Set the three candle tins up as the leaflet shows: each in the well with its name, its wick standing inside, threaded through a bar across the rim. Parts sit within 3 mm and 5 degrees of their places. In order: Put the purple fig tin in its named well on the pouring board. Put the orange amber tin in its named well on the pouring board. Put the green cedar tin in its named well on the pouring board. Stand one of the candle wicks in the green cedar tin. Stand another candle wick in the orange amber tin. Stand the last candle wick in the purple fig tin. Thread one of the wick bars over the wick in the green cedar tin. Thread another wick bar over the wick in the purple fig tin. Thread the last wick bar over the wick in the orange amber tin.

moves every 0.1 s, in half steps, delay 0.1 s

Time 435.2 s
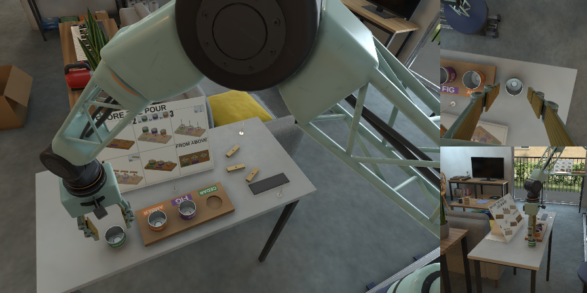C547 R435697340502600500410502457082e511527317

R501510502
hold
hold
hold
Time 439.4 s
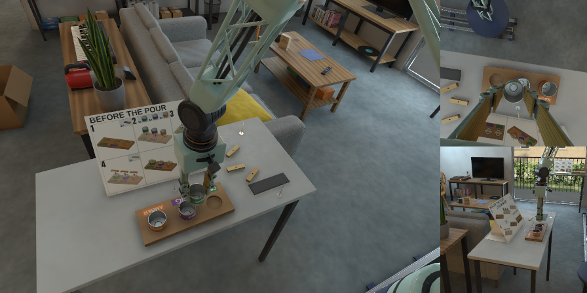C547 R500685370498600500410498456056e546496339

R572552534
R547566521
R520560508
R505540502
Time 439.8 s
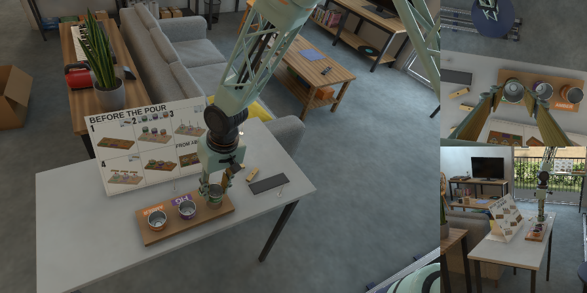C547 R514697376499600499410499457056e548502351

R500518500
R500508500
hold
hold
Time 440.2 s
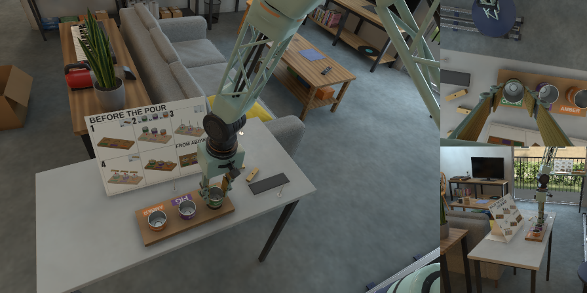C547 R514700376500600500410500457056e546504352

hold
R500506500
R500514500
R500520500
R500520500
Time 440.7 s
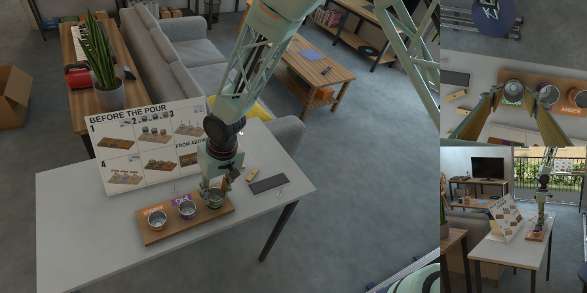C547 R514702376500600500410500457056e545506353

R500518500
R500514500
R500508500
hold
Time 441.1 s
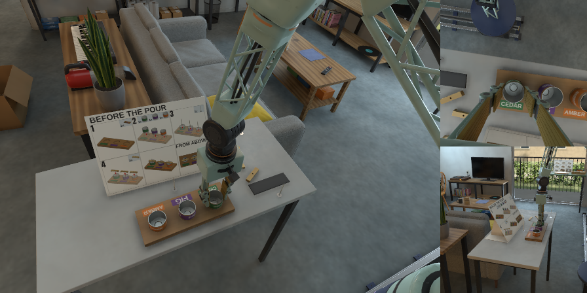C547 R514705376500600500410500457056e543508354

hold
R500502500500500500518
hold
hold
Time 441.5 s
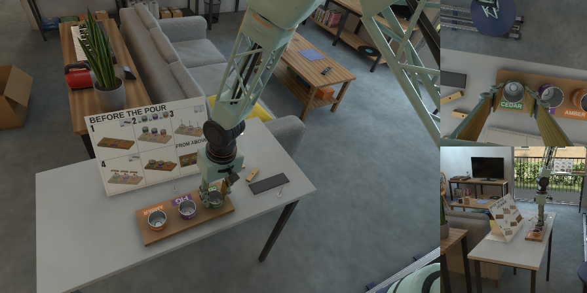C547 R514705376500600500410500457062e543508354

hold
hold
hold
R500492500
R500482500
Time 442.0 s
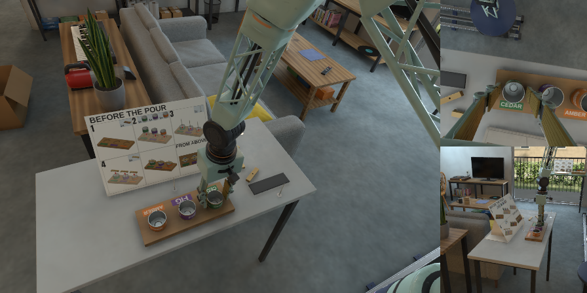C547 R514705376500600500410500457074e543508354

R504462498
R507444501
R529436507500500500460
R560444516499500498460
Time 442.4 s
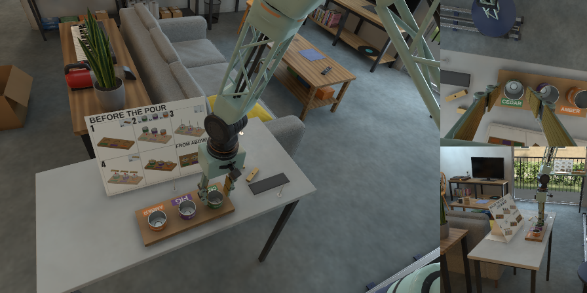C547 R515696376499600500410500456074e550499351

R585460523499500498460
R598474528499500498460
R606484526499500498471
R607490527
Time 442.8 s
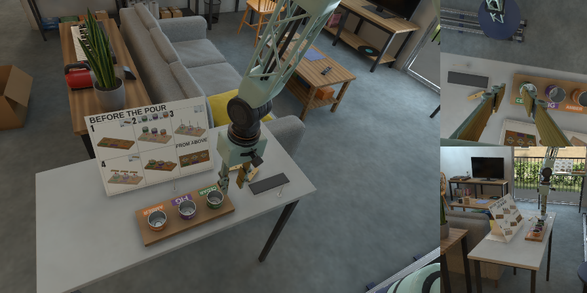C547 R533688381499600500410499456036e564491355

R607494527
R607494527
R607494527
R609496527
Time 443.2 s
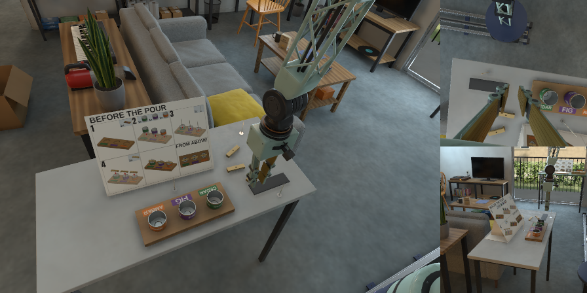C547 R552687386498600500410499456028e575488361

R599504525
R586510522
R560518516
R531524508
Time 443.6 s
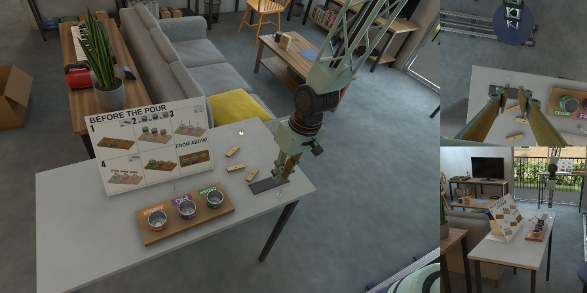C547 R573687391498600500410498456028e588487369

R510522502
hold
hold
R500500500
